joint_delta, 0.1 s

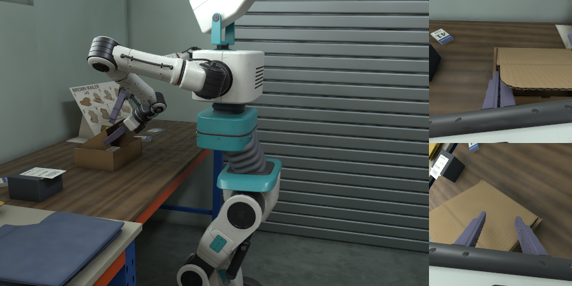R joints 100 37 -104 87 -63 52 13, 560 -65 165, 16 55 -82, 50 -76 -41, 66. L joints 106 23 -129 132 -150 81 137, 484 106 114, 79 1 -62, 12 -98 14, 2. Torso joints 331. Base. Camera -283 1360 483, 26 -93 -25, -96 -27 3

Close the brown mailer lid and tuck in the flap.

R399410572339582530328540 L499501499500495501503498 B500500500
